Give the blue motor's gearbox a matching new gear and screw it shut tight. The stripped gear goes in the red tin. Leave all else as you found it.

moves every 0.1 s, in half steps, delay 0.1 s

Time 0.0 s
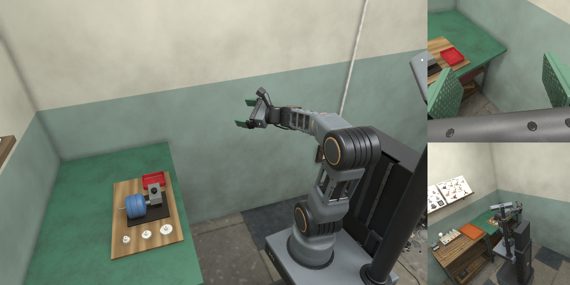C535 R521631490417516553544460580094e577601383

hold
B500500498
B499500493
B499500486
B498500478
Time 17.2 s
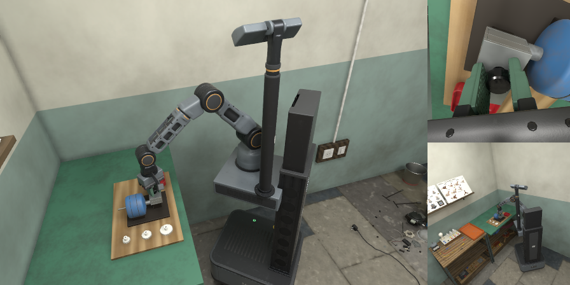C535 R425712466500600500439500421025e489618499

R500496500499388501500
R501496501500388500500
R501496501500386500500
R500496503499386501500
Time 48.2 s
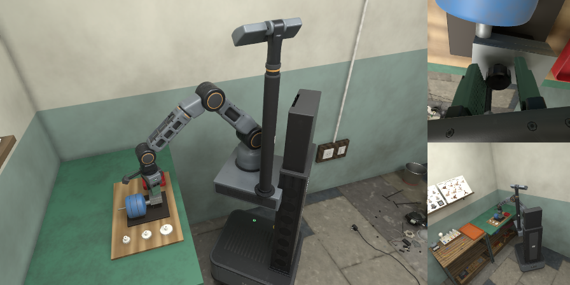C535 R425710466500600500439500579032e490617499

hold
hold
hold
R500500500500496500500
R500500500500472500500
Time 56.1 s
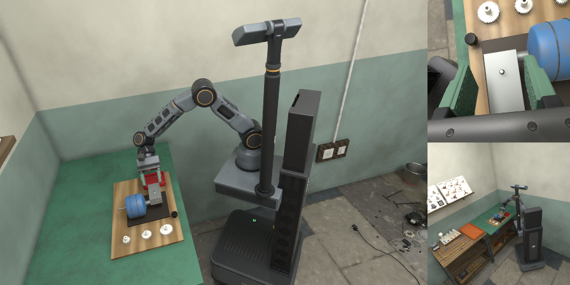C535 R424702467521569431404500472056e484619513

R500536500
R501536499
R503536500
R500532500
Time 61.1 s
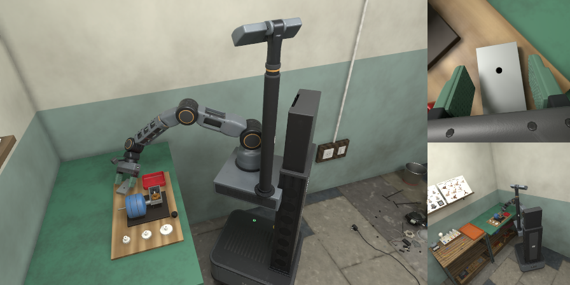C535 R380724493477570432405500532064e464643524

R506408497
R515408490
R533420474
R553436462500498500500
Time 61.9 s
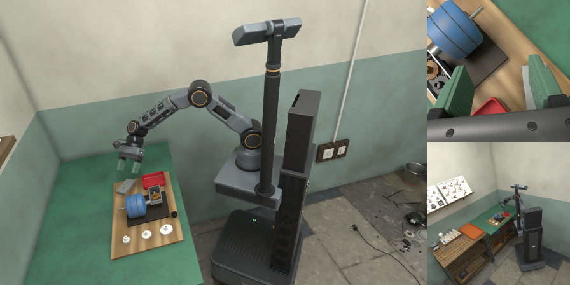C535 R395698482478570432405500530064e480621519

R583504441501496499500
R583502441501496499500
R578504447501496499500
R568508454
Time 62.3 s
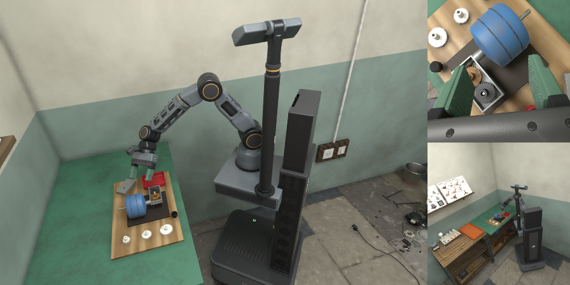C535 R415698468481571432404500527064e493611514

R546514469500498500500
R526518484500498500500
R510516493
R503510497
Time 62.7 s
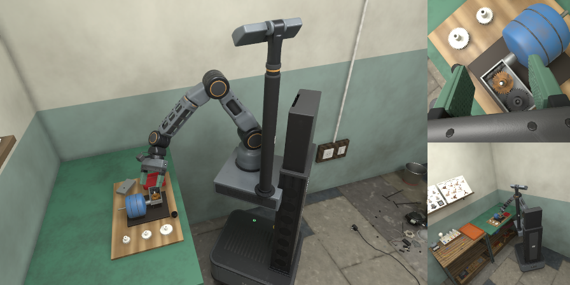C535 R424701462482571432404500526064e496610512

R500504500
R500502500
hold
hold
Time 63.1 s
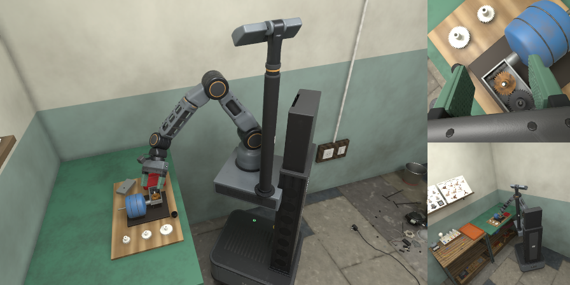C535 R424702462482571432403500526064e496611512

R500512500500498500460
R500526500
R499536501
R499536501
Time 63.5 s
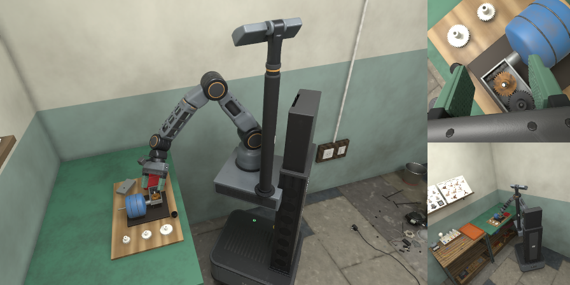C535 R424706462482571432403500525064e493612511

R500534500
R500528500
R500518500
R500510500
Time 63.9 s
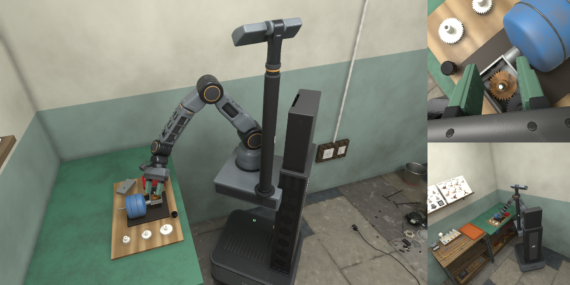C535 R424712462482571432403500525036e490614510

R500504500
hold
hold
R500500500500500500476
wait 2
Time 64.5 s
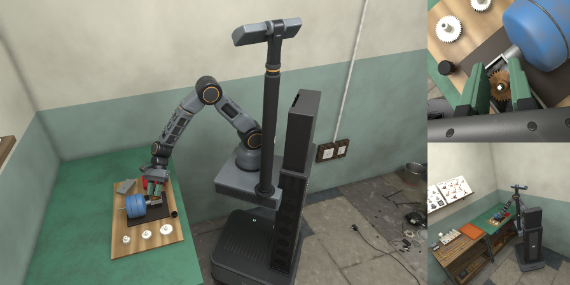C535 R424713462482571432403500525024e489615510

hold
hold
hold
R501490501
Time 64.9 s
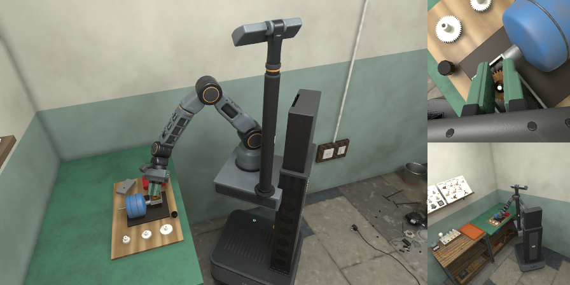C535 R424713462482571432403500525013e489615510

R501476501
R500456500
R500438500
R493434519500506500500
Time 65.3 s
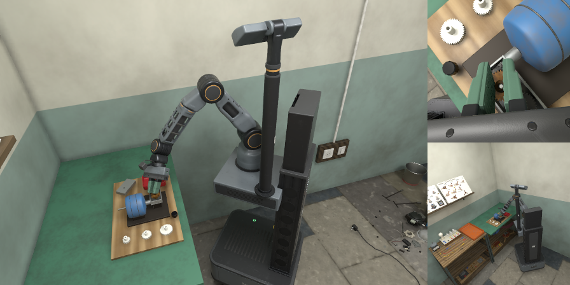C535 R424707462482571432403500525013e494612511

R484448549500514500500
R474472577500522500500
R469494594500526500500
R466506603500528500500
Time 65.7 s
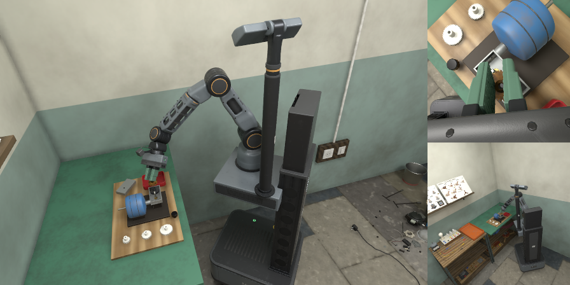C535 R420698474474571435407500537013e498608517

R466508603501528499500
R467518596501528499500
R471538583501524501500
R479558563501518501500
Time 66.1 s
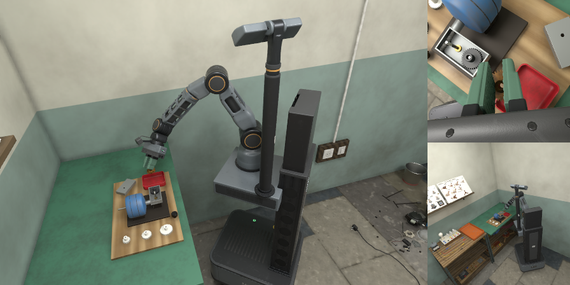C535 R413701495462572441416501555013e496610523

R488570536500510500500
R495566514500506500500
R497550506
R501530501
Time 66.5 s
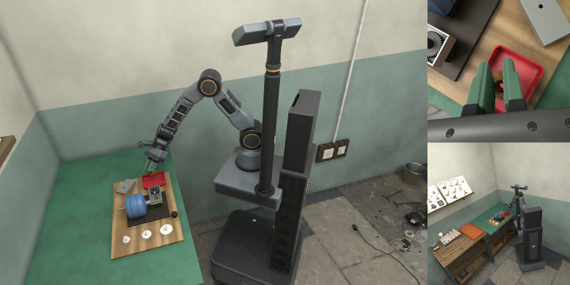C535 R411714502458571444420500560013e488615525

R500518500
hold
R500502500
hold
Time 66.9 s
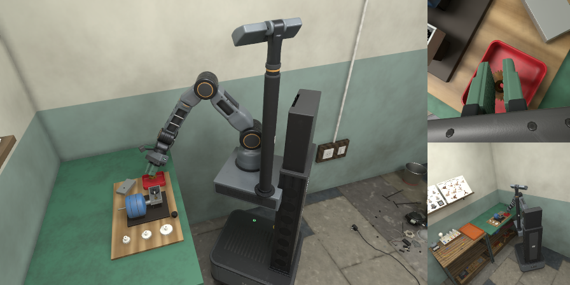C535 R411718502458571444420500560013e486616525

hold
hold
R500518500
R499538501
R499544501
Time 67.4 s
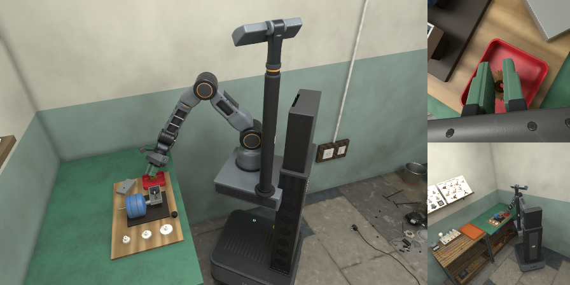C535 R411721502458571444420500560013e484618526

R500534500
R501520499
hold
hold
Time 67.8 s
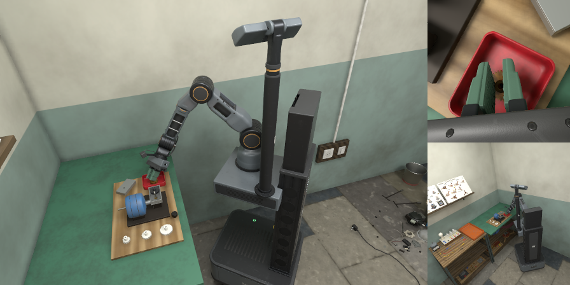C535 R411726502458571444420500560013e481621526

R500502500501500499527
hold
hold
hold
hold
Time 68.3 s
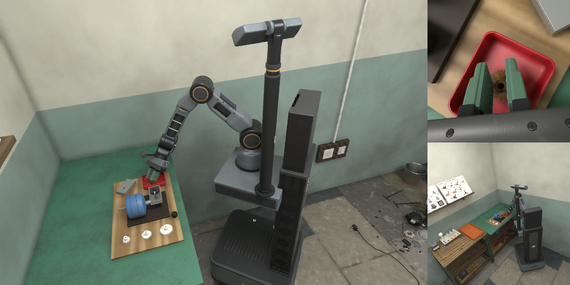C535 R411726502458572444420500560027e481621526

hold
R501496501
R501480501
R500460500500500503500
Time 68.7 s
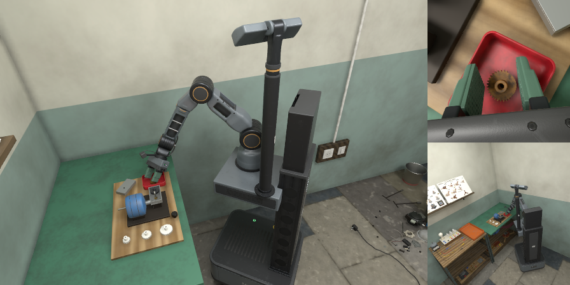C535 R411726502458572445420500560040e482620526

R500432497500500506500
R500410492500500508500
R501404476503504511500
R502410455503510511500
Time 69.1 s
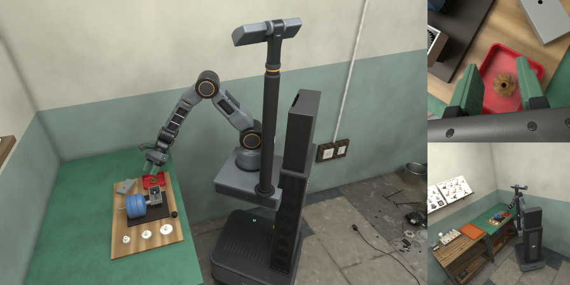C535 R411713501455570445420497561040e489614525

R504430429503514508500
R506452412503518503500
R507476402501520499500
R508490398500522494500
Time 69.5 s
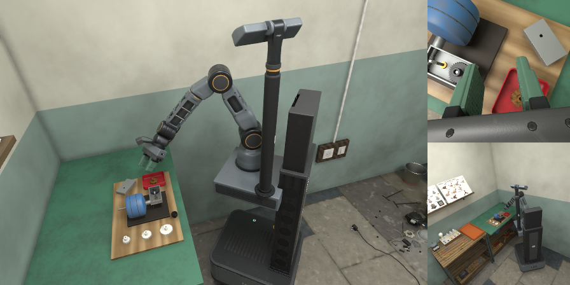C535 R412697485446569453428491569040e503606516

R508496398498522496500
R507496397497522497500
R507496397496524499500
R507496397494526500500
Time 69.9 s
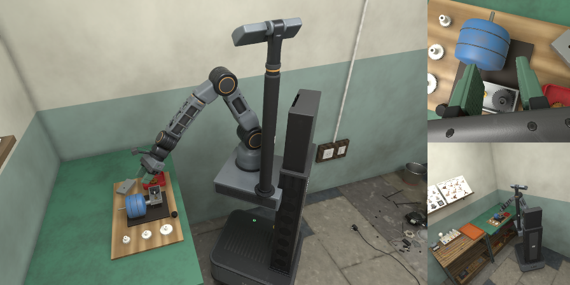C535 R413696463440570462441494580040e504607507

R508494395492526500500
R508494395490526502500
R508500398490528505500
R507512402492528503500
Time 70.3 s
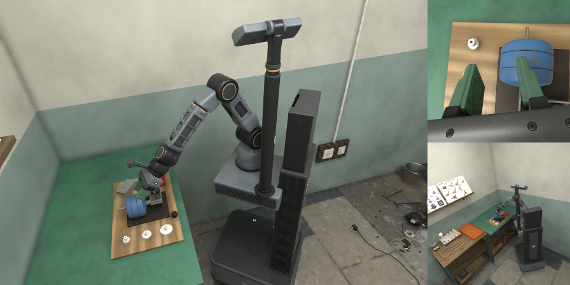C535 R415695441433568470458498591040e502611495

R506536418494524500500
R504562440498518496500
R503576467501510496500
R500578489504504496500
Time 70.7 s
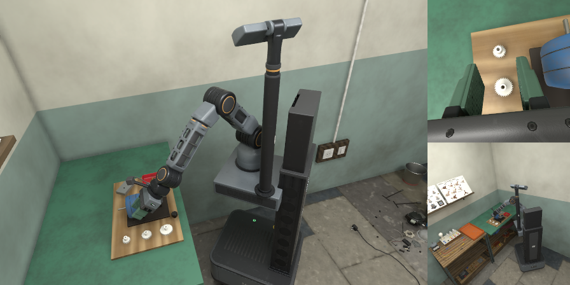C535 R416703426429568479472501596040e499618485

R500562500
R500542500
R500522500
R500512500
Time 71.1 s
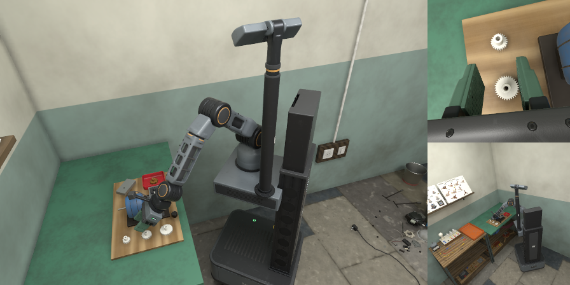C535 R416716424430569482474500597040e495625480

R500504500
hold
hold
R503506503500496500484
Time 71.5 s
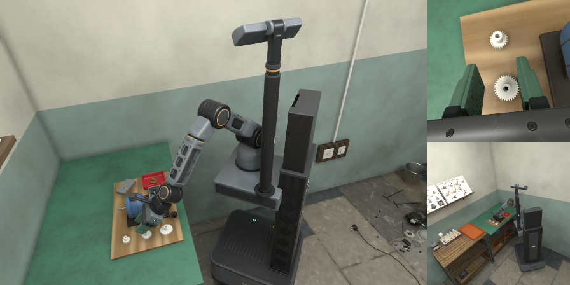C535 R416718424430569482474500597040e494626479

R507512504500490500500
R507526504500490500500
R504536504500494500500
R501534501
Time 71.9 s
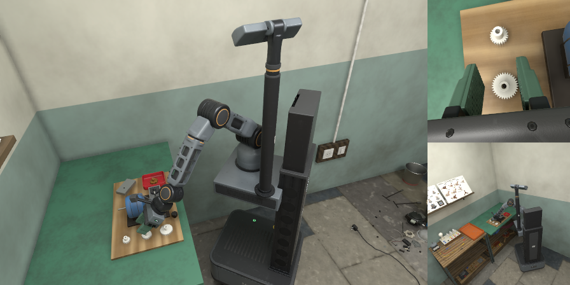C535 R417720425431569478469500595039e494626479

R500524500
R500514500
R500510500
hold
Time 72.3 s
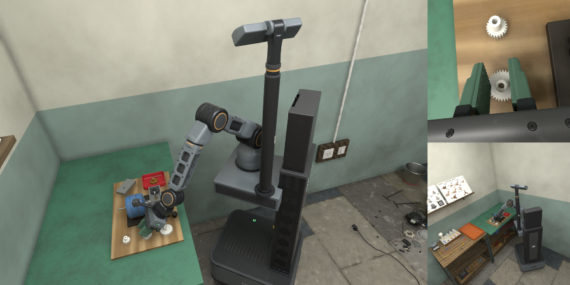C535 R417727425432570478468500595024e492629477

hold
hold
R500500500500498500476
hold
hold
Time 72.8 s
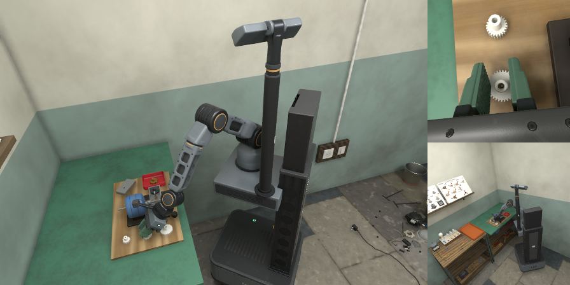C535 R417727425432570477468500595024e492629477

hold
hold
hold
R500490500
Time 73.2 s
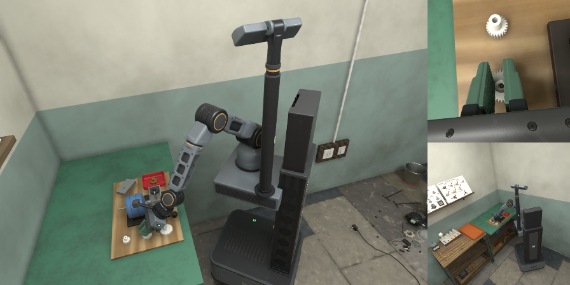C535 R417727425432570477468500595014e492629477

R500474500499500501500
R500450500496500504500
R500424500493500507500
R500404500489500509500
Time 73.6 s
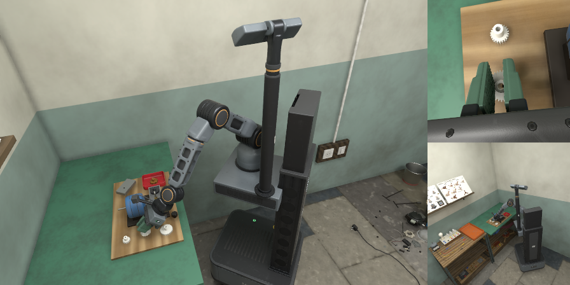C535 R417717425430567475468501595014e495624481

R500392500488500510500
R500398508492494509500
R502414524500482506500
R505444538506472500500
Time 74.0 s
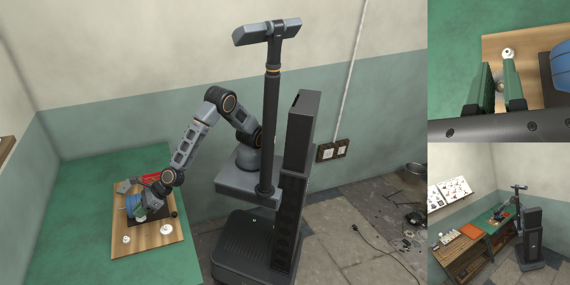C535 R418696427428561467462504592014e502614490

R506476547511466494500
R507498548515464492500
R507504548514464494500
R510506548511464494500
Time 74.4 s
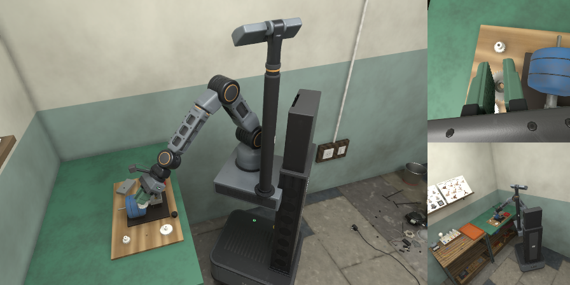C535 R419693437441567456440498580014e504609499

R510506551508462494500
R510504551506460497500
R509504552504462498500
R509502552503462500500
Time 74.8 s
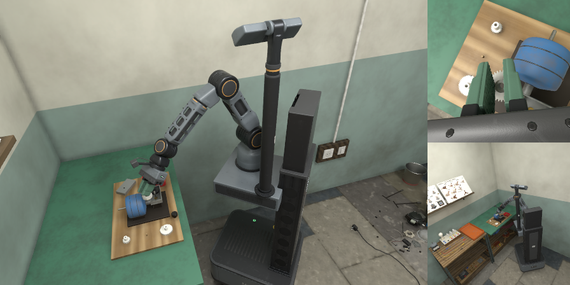C535 R421694446455571446422497562014e504608504

R509502552500460500500
R510504551497460503500
R510506551494462503500
R507518542496470499500
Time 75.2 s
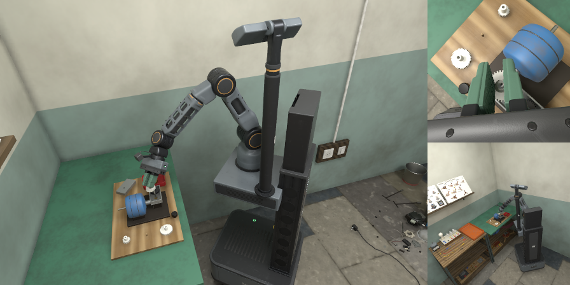C535 R423694457471570435407496537014e502607510

R505540527497482494500
R502548510500492494500
R500536503
R501522501501500499500
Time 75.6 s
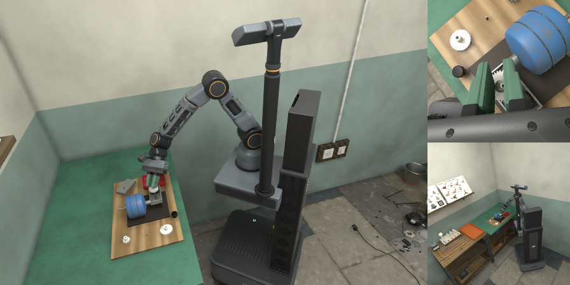C535 R424702462481569430403500526014e495611512

R501518501
R500512500
hold
hold
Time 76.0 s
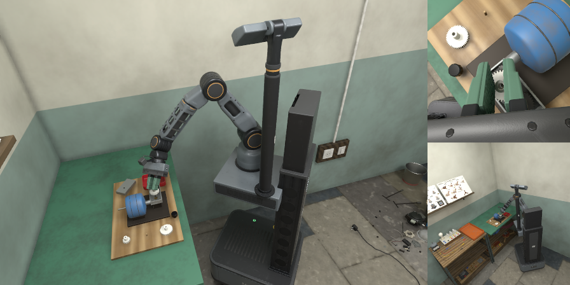C535 R424705462481570431403500526014e494612511

R500500500
hold
R500506500
R500518500
R500528500
R500532500
